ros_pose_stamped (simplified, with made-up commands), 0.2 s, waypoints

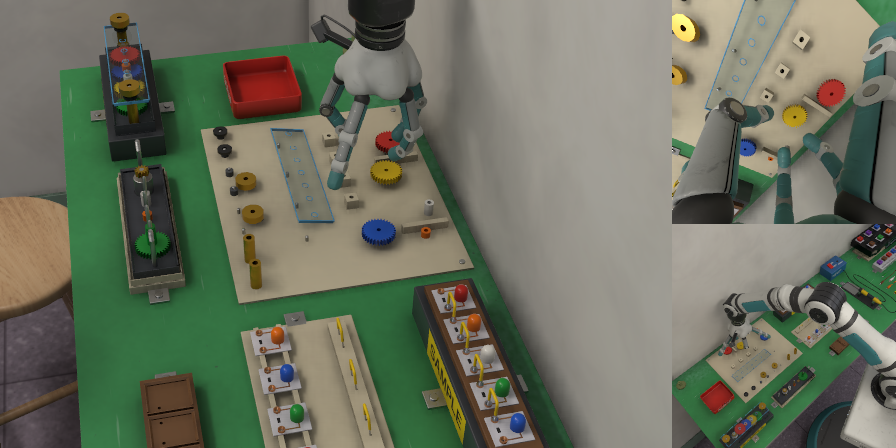R 703 -20 75, 0 0 -100, 76 -65 0, 50, tips 0 -33 147, 113 -36 129, 20 27 147, -19 27 146, -113 -37 129. Base. Camera 64 -922 904, 41 63 -66, 85 -53 1
pose: {position: {x: 0.7034, y: -0.0195, z: 0.0749}, orientation: {x: -0.907, y: -0.420, z: 0.002, w: 0.001}}
gripper: {position: 0.0504}
thumb: {thumb_x: 0.0000, thumb_y: -0.0332, thumb_z: 0.1465}
index: {index_x: 0.1131, index_y: -0.0363, index_z: 0.1290}
middle: {middle_x: 0.0195, middle_y: 0.0270, middle_z: 0.1466}
ring: {ring_x: -0.0193, ring_y: 0.0269, ring_z: 0.1465}
little: {little_x: -0.1126, little_y: -0.0365, little_z: 0.1290}
base: {forward: 0.0000, left: 0.0000, turn_left: 0.000}

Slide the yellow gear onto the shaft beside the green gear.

pose: {position: {x: 0.7201, y: -0.0207, z: 0.0635}, orientation: {x: -0.912, y: -0.411, z: -0.001, w: -0.001}}
gripper: {position: 0.0507}
thumb: {thumb_x: 0.0000, thumb_y: -0.0338, thumb_z: 0.1468}
index: {index_x: 0.1135, index_y: -0.0369, index_z: 0.1285}
middle: {middle_x: 0.0192, middle_y: 0.0266, middle_z: 0.1466}
ring: {ring_x: -0.0192, ring_y: 0.0271, ring_z: 0.1464}
little: {little_x: -0.1121, little_y: -0.0365, little_z: 0.1295}
